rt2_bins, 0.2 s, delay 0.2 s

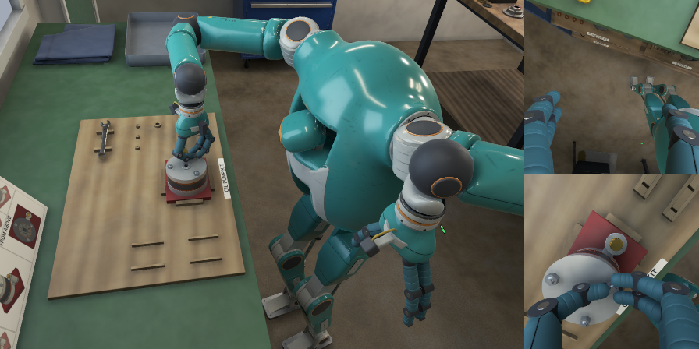R 366 -169 87, 1 0 -100, -92 -39 -1, 2, tips 0 -11 129, 12 7 131, -12 9 131. L 233 399 265, 1 0 -100, 0 -100 0, 126, tips 0 75 145, 12 -74 147, -12 -74 147. Base. Camera 602 619 822, -36 -62 -69, -90 43 7

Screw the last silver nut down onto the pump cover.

0 127 127 128 128 128 46 255 128 128 128 128 127 127 128 127 127 128 128 128 128 128 128 0 128 128 128 128 128 128 128 128 128 128 128 128
